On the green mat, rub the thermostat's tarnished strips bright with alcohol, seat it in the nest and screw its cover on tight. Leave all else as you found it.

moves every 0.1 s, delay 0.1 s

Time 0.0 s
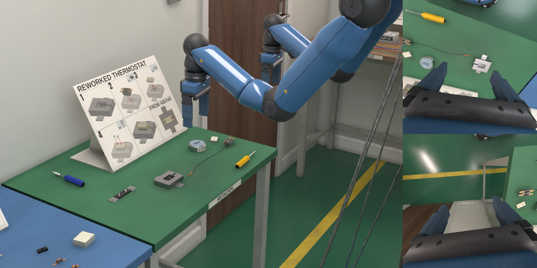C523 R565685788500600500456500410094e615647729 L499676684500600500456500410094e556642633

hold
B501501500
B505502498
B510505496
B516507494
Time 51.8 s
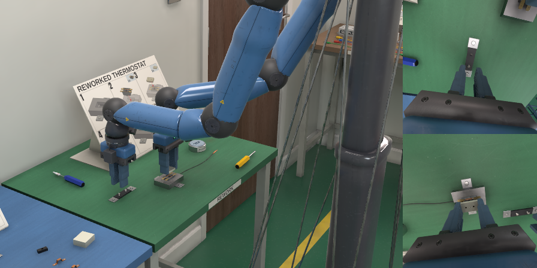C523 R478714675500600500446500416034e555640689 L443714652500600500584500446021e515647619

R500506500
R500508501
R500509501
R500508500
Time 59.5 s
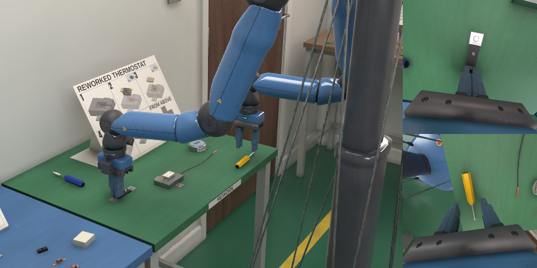C523 R540712712500600500413500549046e618650693 L441721650500600500584500446005e513647619

L509484505
L522486513
L535488522
L544492528
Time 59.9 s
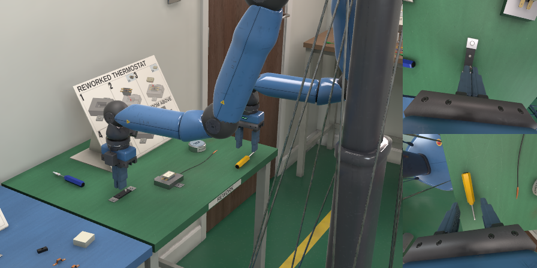C523 R540712712500600500413500549046e618650693 L447715654500600500584500446005e520649618

L547495530
L548496531
L545496530500500499500
L537499525
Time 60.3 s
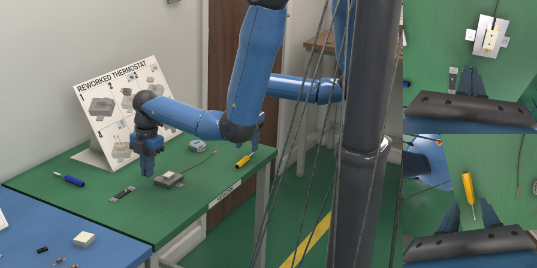C523 R540712712500600500413500549046e618650693 L468712668500600499584500446005e530651617

L527503518
L515504510
L505504503
L500503500
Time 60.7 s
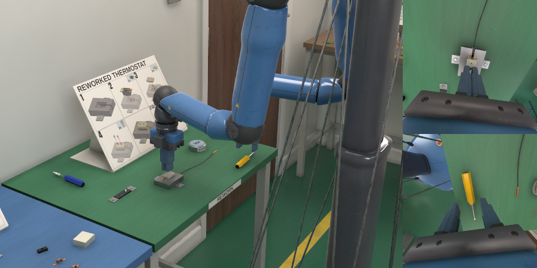C523 R540712712500600500413500549046e618650693 L477713674500600499584500446005e532651616

hold
hold
hold
L501501500
L501503500
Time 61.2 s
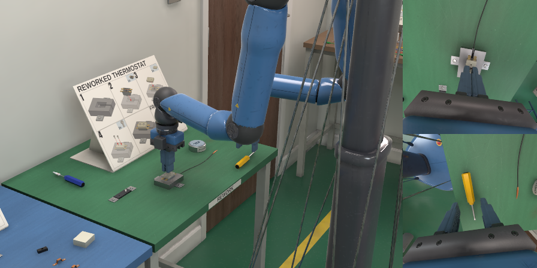C523 R540712712500600500413500549046e618650693 L477714674500600500584499446005e532651616

L501504500
L500504500
hold
hold
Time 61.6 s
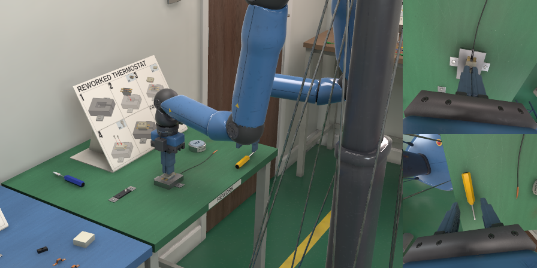C523 R540712712500600500413500549046e618650693 L477715674500600500584499446005e532651616

L500500500
hold
hold
L500502500
L500505500
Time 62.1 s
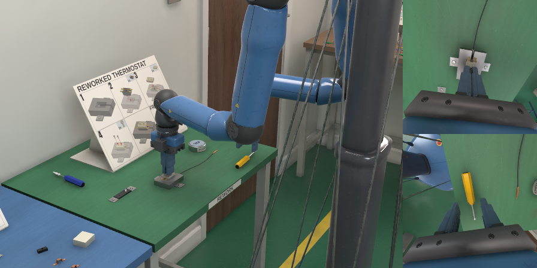C523 R540712712500600500413500549046e618650693 L477716674500600500584499446005e532651616

hold
L500501500500500500510
hold
hold
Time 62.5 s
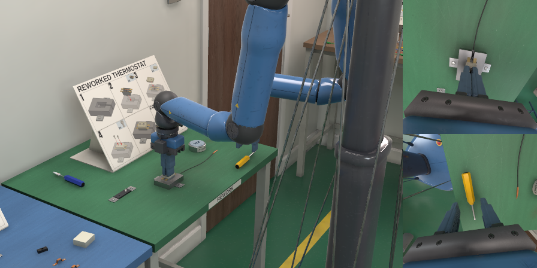C523 R540712712500600500413500549046e618650693 L477717674501600499584499446005e531651617

hold
L500499500
L500496500
L499492499
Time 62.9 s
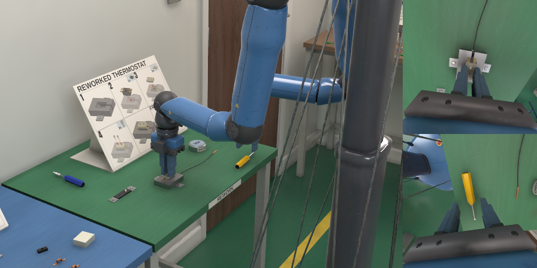C523 R540712712500600500413500549046e618650693 L477717674501600499584499446015e532651616

L496491497
L490491494500500500507
L475494487
L462499480
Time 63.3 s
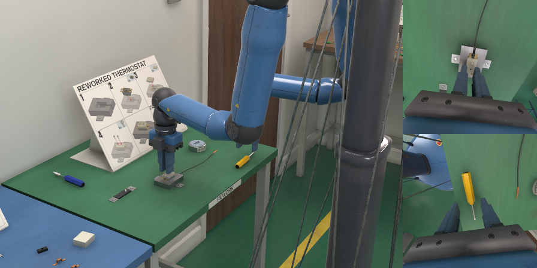C523 R540712712500600500413500549046e618650693 L474713672500600500584500446015e530650617

L456502476
L454503475
L455506476
L461509479
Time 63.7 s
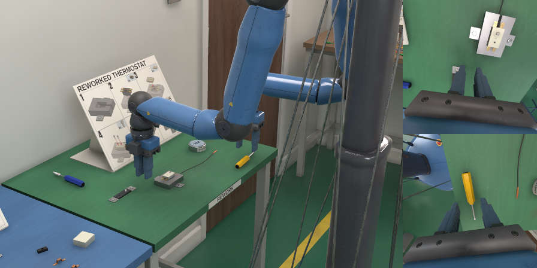C523 R540712712500600500413500549046e618650693 L455714662501600500584499446022e520648619

L474514486500500501500
L487517493
L496514497
L500508500
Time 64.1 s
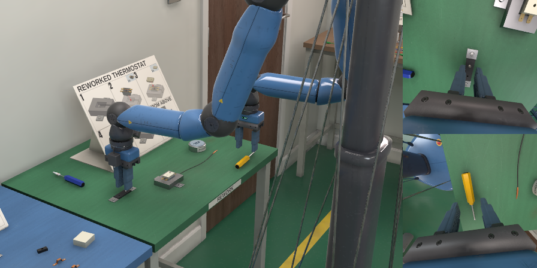C523 R540712712500600500413500549046e618650693 L445721656501600500584499446022e514647620

L501504501
hold
hold
L500500500500500500478
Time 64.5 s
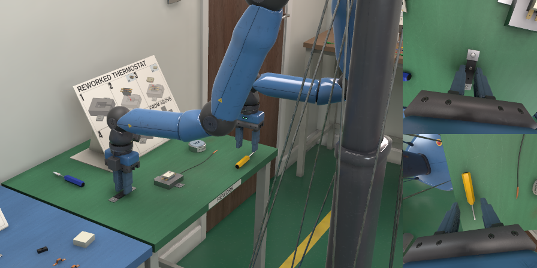C523 R540712712500600500413500549046e618650693 L445722656500600500584500446022e514647620

hold
hold
hold
hold
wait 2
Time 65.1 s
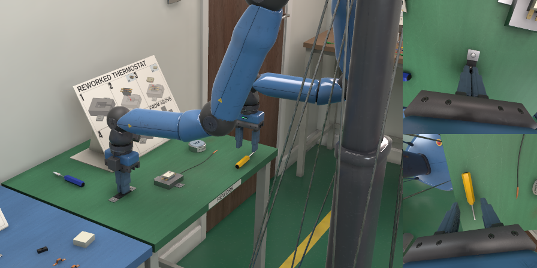C523 R540712712500600500413500549046e618650693 L445722656500600500584500446005e514647620

hold
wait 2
L500496499
L500491500
L502488501
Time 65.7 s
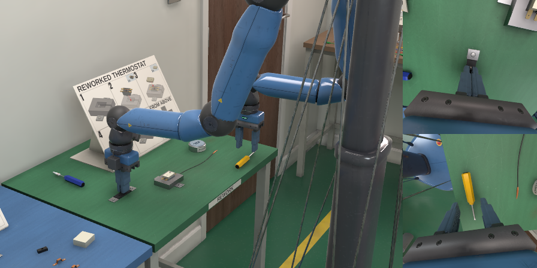C523 R540712712500600500413500549046e618650693 L445720656500600500584500446005e515647620

L506486502
L517485507
L529486514
L538491518
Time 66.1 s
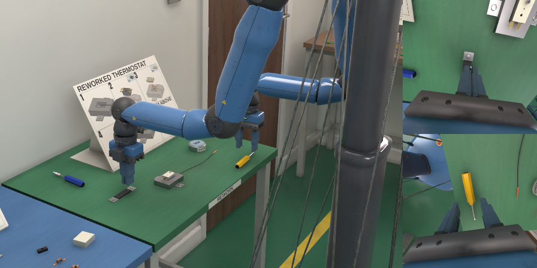C523 R540712712500600500413500549046e618650693 L452714660500600500584500446005e521649619

L542494520
L543495520
L541497519
L531500515
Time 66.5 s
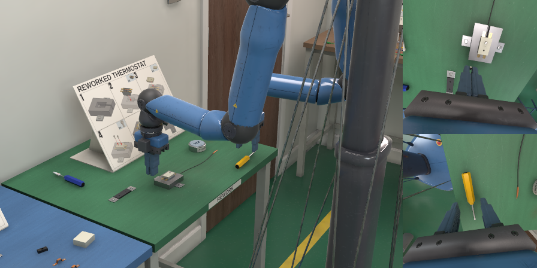C523 R540712712500600500413500549046e618650693 L470712669500600500584500446005e530651616

L519503509
L508504504
L502504501
L500502500
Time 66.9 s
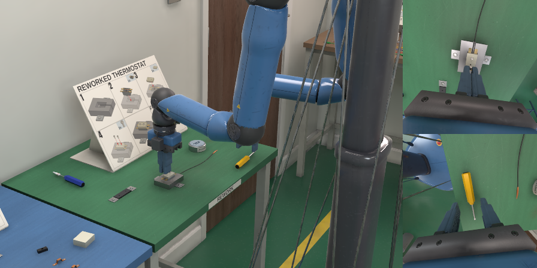C523 R540712712500600500413500549046e618650693 L475714671500600500584500446005e532651615

hold
L500500500
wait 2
L500501500
L500503501
L500504501
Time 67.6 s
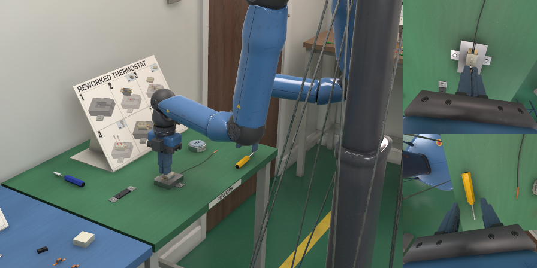C523 R540712712500600500413500549046e618650693 L475714671500600500584500446005e532651615

L500504500
hold
L500501499500499500500
hold
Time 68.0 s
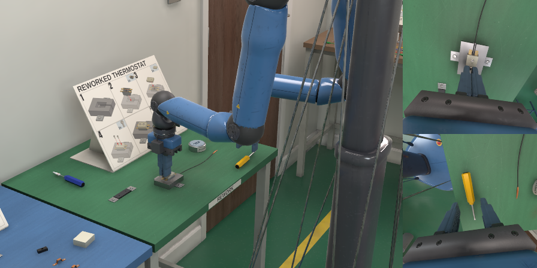C523 R540712712500600500413500549046e618650693 L475716671500600500584500446005e532651615

hold
R500508501 L500502500
R499517502 L500504500
R499522502 L500503500
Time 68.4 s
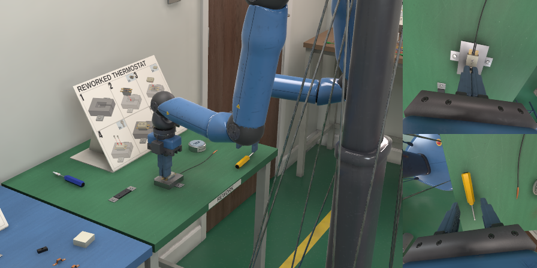C523 R540715713500600500413500549046e617650693 L475716671500600500584500446005e532651615

R499523501 L500501500500500500510
R500518500 L500501500
R500511500
hold
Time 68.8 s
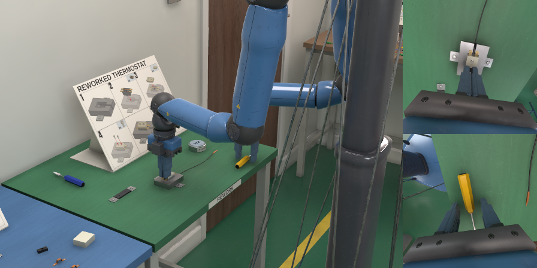C523 R540723713500600500413500549046e616650693 L475717671500600500584500446005e532651615

hold
R500500500500500500460
R500500500500500500460
R500500500500500500460
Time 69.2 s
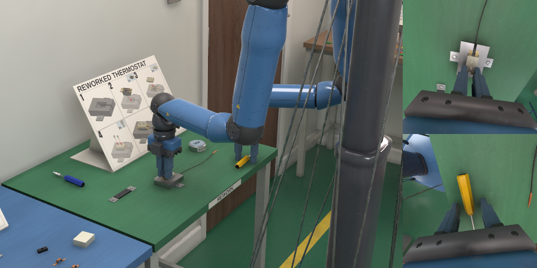C523 R540724713500600500413500549046e616650693 L475717671500600500584500446015e532651615

hold
hold
R500500500500500500467
hold
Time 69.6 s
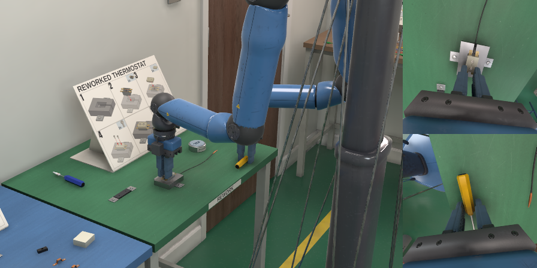C523 R540724713500600500413500549019e616650693 L475717671500600500584500446015e532651615

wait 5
L500499500
L500496500
L500493500
L500492500
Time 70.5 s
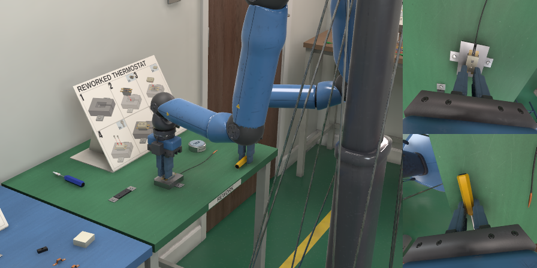C523 R540724713500600500413500549018e616650693 L475716671500600500584500446015e532651615

L500492500
L501493500
L500494500
L500496500
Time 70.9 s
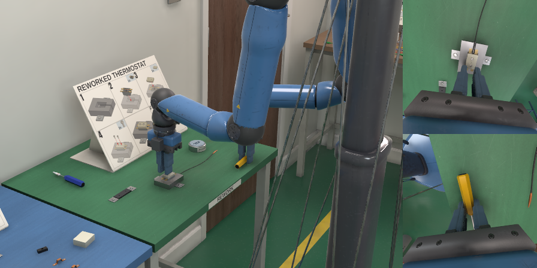C523 R540724713500600500413500549018e616650693 L475713671500600500584500446015e532651615

hold
hold
hold
R500495500 L499496500503507499525
R500490500 L497492500506515497500
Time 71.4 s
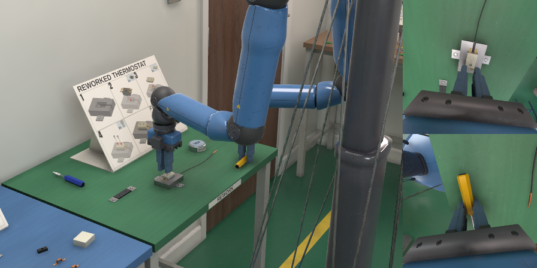C523 R540724713500600500413500549018e616650693 L475712671500600500584500445015e532651615

R499484499 L495487499509523496500
R497480498499500500500 L493483499513530495500
R486477493496500502500 L493481498516534496500
R472477486492500505500 L492480499517535498500
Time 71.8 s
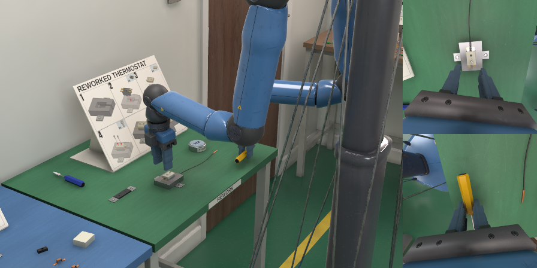C523 R539717712499600498413500549018e615650693 L473706671509598515557507418040e531651614

R459483479488501508500 L493480499518534500500
R451489475485502510500 L493480499519533501500
R448491474484501510500 L493480499520533503500
R447491474484501511500 L492480499521532504500
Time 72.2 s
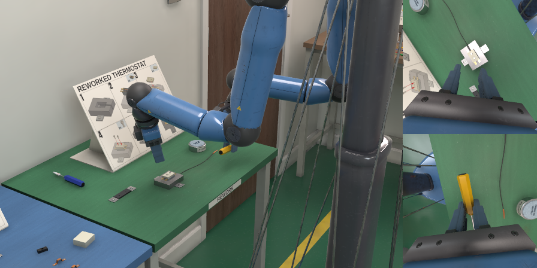C523 R520710703487597480414499550018e604652696 L470697670521591534510533406040e527651613

R448490474483501511500 L493480498522530506500
R448490474483501510500 L493480498522528507500
R448490474484502510500 L494484499518522506500
R448489474484502511500 L496489499513515505500
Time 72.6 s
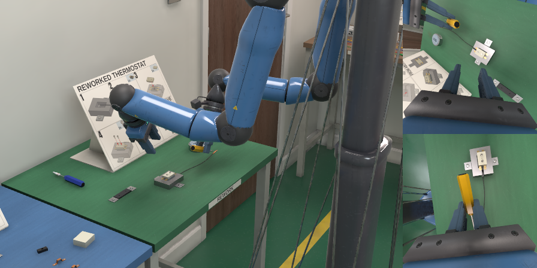C523 R497706691474586457414499552018e589651699 L467688669532580551468560427040e522650613

R448489475484501511500 L499495500507508503500
R451489477484501510500 L500498500
R461491481487501508500
R474494487491501505500
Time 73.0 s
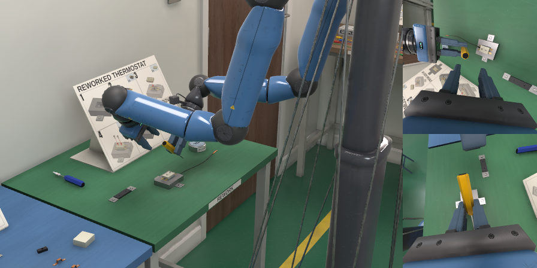C523 R476701679462569439415500553018e575648702 L466686669534576554458564436040e521649613

R487497494496501503500
hold
hold
hold
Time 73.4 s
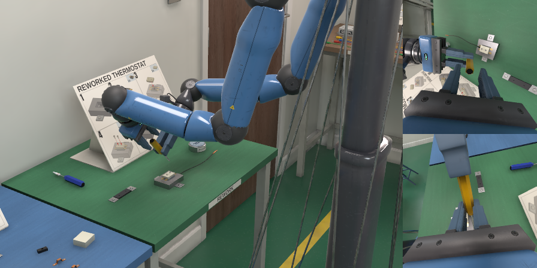C523 R471700677459565436416500554018e573648702 L466686669534577554458564436040e521649613

R500500500 L503506504
L506512508
L508516511
L508516512
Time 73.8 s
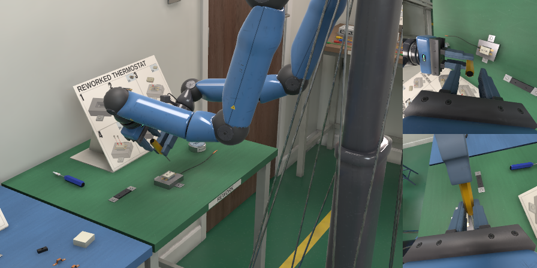C523 R471700677459565436416500554018e573648702 L468690672535577554458564436040e523650613

L506513510
L504508506
L502504502
L501501500
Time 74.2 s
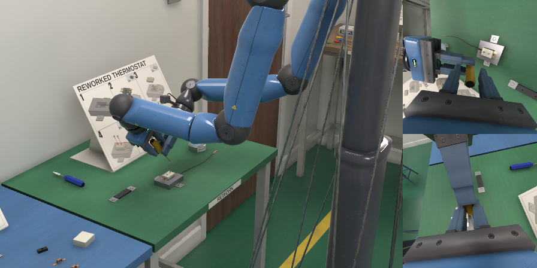C523 R471700677459565436416500554018e573648702 L470695676534577554458564436040e524650614

hold
L500499500500500499460
hold
hold
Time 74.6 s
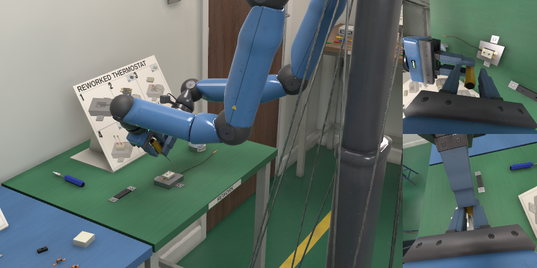C523 R471700677459565436416500554018e573648702 L470695675535576554459565436040e523650614

hold
hold
hold
hold
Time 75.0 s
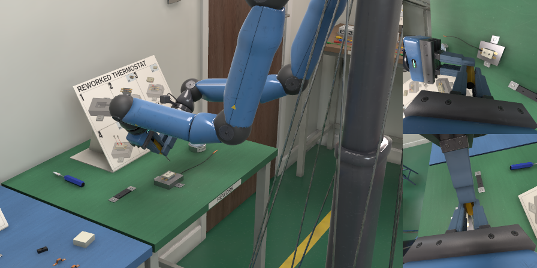C523 R471700677459565436416500554018e573648702 L470695675535576554459565436016e523650614

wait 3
R500499500499500500523
hold
R500499500500500500500
hold
hold
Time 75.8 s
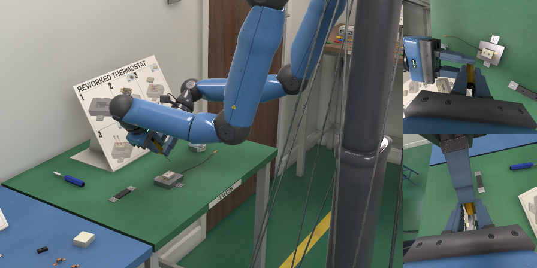C523 R471700677459564436416500554041e573648702 L470695675535576554459565436016e523650614

hold
R502498502 L501500500497497500500
R505493507 L502499499492493499500
R508490510499500500524 L504498499486486497500
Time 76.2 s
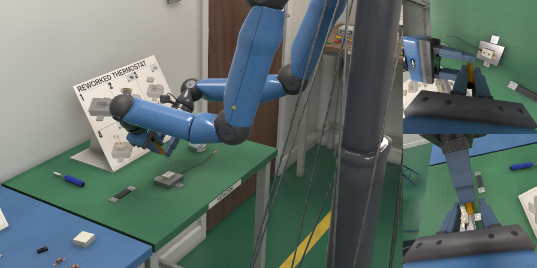C523 R471699678459564436416500554041e574648702 L470695675534578553461562432016e524650614

R509491510499500501500 L506497499480479496500
R510497508496500503500 L507496499477474497500
R513507505490500506500 L507495498477471498500
R515518502488500508500 L507496498478469499500
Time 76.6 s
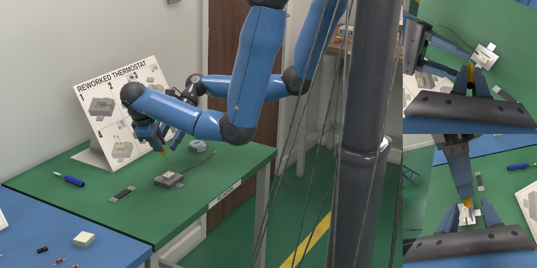C523 R475697682457560432416500554063e578649703 L472693675523590536491539408016e528651614

R515527499488500508500 L506496498479469501500
R513529497491500506500 L506495498480468503500
R509522497495500504500 L506495497481467505500
R506512498498500502500 L505495498485472506500
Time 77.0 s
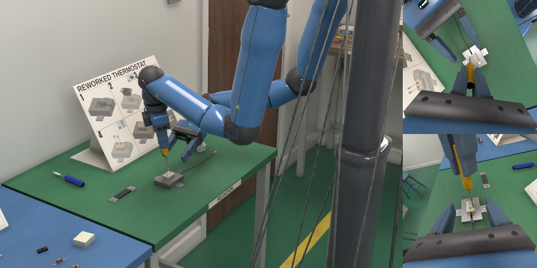C523 R481708681452544424416500554065e579649704 L475692674508599514537510408016e530651616

R503505499 L504496499489479505500
L503497499494481503500
L501499499498477501500
L500500499499474500500
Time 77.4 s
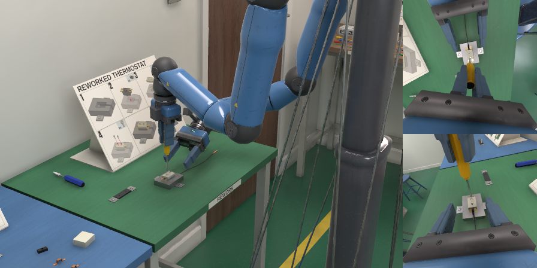C523 R482710681451542424416500554065e579649704 L477690673500600500566501425016e531651617

L500500500500473500500
L500502501500479500500
L500505500500490500500
L500505500
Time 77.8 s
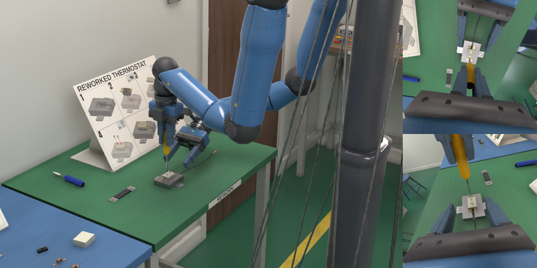C523 R482710681451542424416500554065e579649704 L477691673500600500588500452016e531651617

hold
hold
hold
L500503500
L500506500500501500500
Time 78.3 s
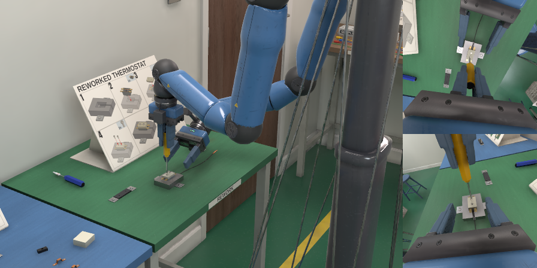C523 R482710681451542424416500554065e579649704 L477692673500600500588500452016e531651617

L500504500500508500500
L501503499500515500500
L500503499500512499500
L500503500
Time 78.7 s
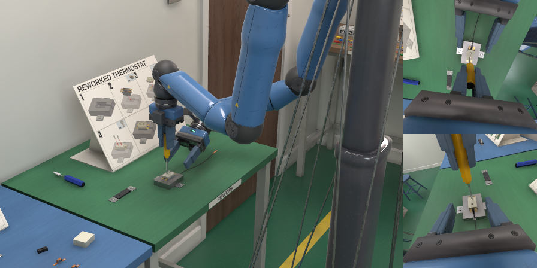C523 R483710681451542424416500554065e579649704 L477693673499600500580501440016e531651617

hold
L501503500500500500500
L501503499500499500500
L501503499500491500500
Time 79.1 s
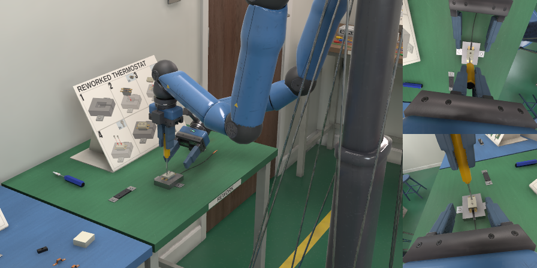C523 R482710681451542424416500554065e579649704 L477693673500600500579500439016e531651617

L500503499500485500500
L500500500500489499500
L500498500
L500498500500499500500
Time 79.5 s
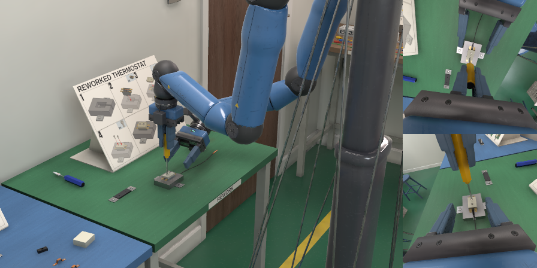C523 R482710681451542424416500554065e579649704 L477693673500600500588500452016e531651617

hold
L501502499
L501504499500501500500
L500503500500509500500
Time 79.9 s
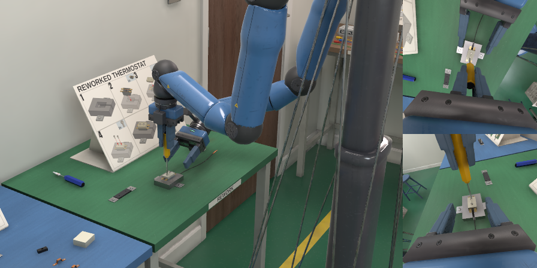C523 R482710681451542424416500554065e579649704 L477693673500600500588500452016e531651617

L500503500500515500500
L500503500500511499500
hold
L500503500500501500500
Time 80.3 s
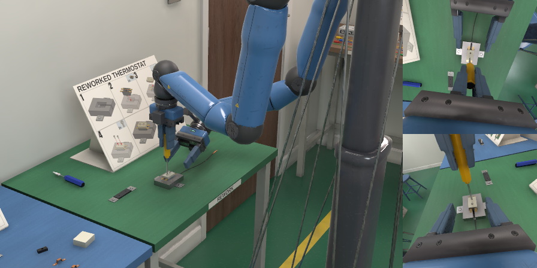C523 R483710681451542424416500554065e579649704 L477693673500600500580500440016e531651617

hold
L500503499500499500500
L500503499500492500500
L500503499500485500500
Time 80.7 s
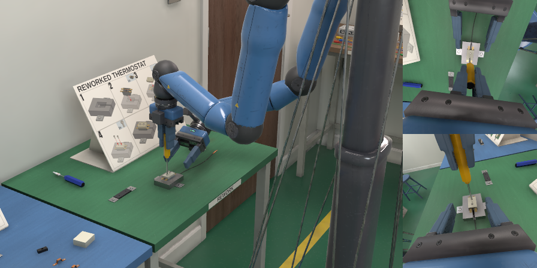C523 R483710681451542424416500554065e579649704 L477693673500600501581500441016e531651617

L500500500499489500500
L500498500499496500500
L500498500500499500500
hold
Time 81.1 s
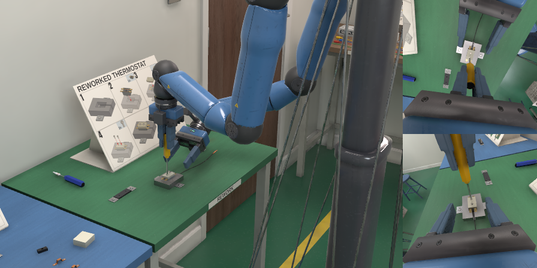C523 R482710681451542424416500554065e579649704 L477693673500600500588500452016e531651617

L500502499
L500504500500501500500
L500503500500509500500
L500502500500515500500
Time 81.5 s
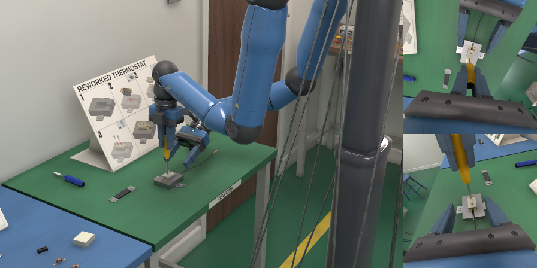C523 R483710681451542424416500554065e579649704 L477693673500600500587500450016e531651617

L500502500500511500500
hold
hold
L500502500500523500500
